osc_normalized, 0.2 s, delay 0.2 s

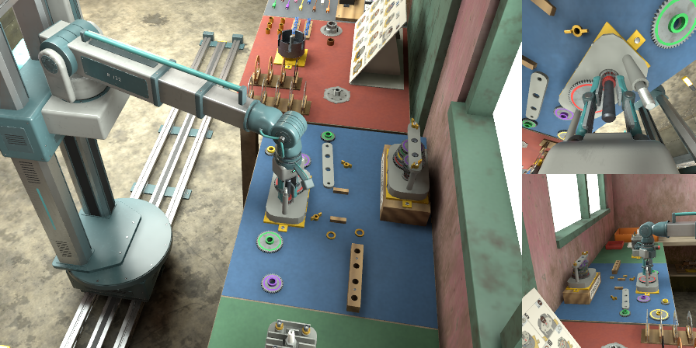R 694 -212 61, 2 -1 -100, -75 -66 -1, 22. Camera 788 -1183 1134, -12 69 -72, 99 17 0

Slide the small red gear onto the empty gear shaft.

[-0.002, -0.001, 0.153, 0.000, 0.000, 0.000, 0.32]
